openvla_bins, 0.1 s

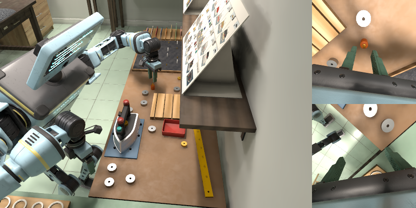R -276 223 904, 0 76 65, 76 43 -50, 97. L -19 -151 1389, 1 76 65, -58 -52 63, 36. Base. Camera 862, -1 -76 -65

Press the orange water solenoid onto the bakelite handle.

128 128 128 128 128 128 225 128 133 133 128 128 128 83 128 128 128
